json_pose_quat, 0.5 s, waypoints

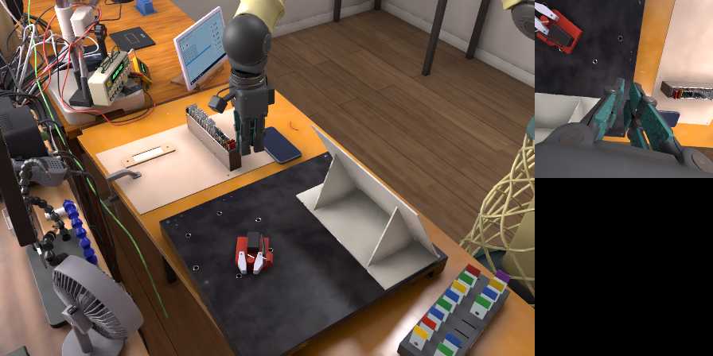R 682 -468 190, 0 -1 -100, -30 -95 1, 12. Base. Camera 1157 195 824, -46 -59 -67, -78 62 -1
{"arm": {"position": [0.682, -0.468, 0.190], "rotation": [0.005, 0.988, -0.152, -0.001], "gripper": 0.012}, "base": [0.000, 0.000, 0.000]}

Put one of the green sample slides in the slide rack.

{"arm": {"position": [0.724, -0.283, 0.201], "rotation": [-0.001, 0.935, -0.355, -0.001]}}
